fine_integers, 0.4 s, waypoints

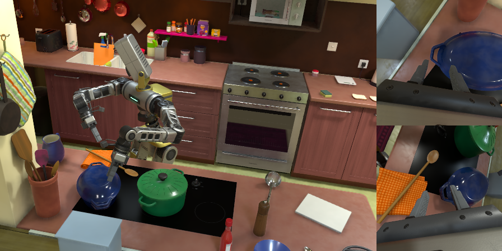R 449 166 186, -12 59 -79, 31 78 54, 50. L 574 489 189, 50 3 -87, -43 -86 -27, 50. Base. Camera 1205 1639 1131, -61 -64 -46, -74 67 6
44895,16560,18565,-3812,-27642,-8906,5018,57414,48938,18902,-27879,7575,-7327,4973,0,0,0

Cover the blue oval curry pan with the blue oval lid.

done
